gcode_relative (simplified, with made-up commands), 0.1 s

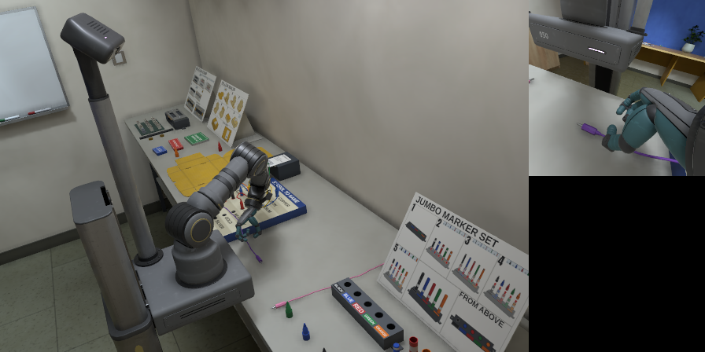R 285 209 60, -1 -55 -83, -100 2 -1, 13, tips 14 22 90, 14 57 91, 5 37 62. Base. Camera -108 -1091 981, 31 84 -45, 90 -41 -14

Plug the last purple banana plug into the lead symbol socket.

G91 G1 X0.0 Y-0.3 Z-0.7 A0.0 B0.0 C0.0 S12.9
